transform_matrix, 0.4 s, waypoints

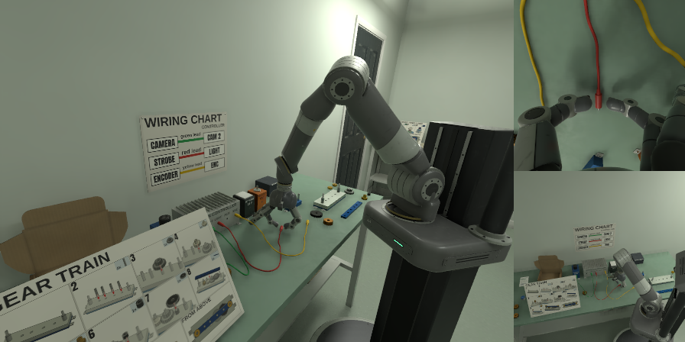R 380 -286 19, 1 0 -100, 87 -50 1, 22, tips 0 -24 158, 30 124 157, 0 22 160, -30 124 157. Base. Camera 703 565 563, -23 -92 -31, -97 23 3
matrix: 0.498 0.867 0.008 0.380 0.867 -0.498 -0.002 -0.286 0.003 0.008 -1.000 0.019; gripper: 0.022; thumb: 0.000 -0.024 0.158; index: 0.030 0.124 0.157; middle: 0.000 0.022 0.160; ring: -0.030 0.124 0.157
base: 0.000 0.000 0.000

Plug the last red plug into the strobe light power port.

matrix: 0.499 0.867 0.011 0.380 0.867 -0.499 -0.003 -0.286 0.003 0.011 -1.000 0.001; gripper: 0.024; thumb: 0.000 -0.025 0.158; ring: -0.030 0.125 0.157
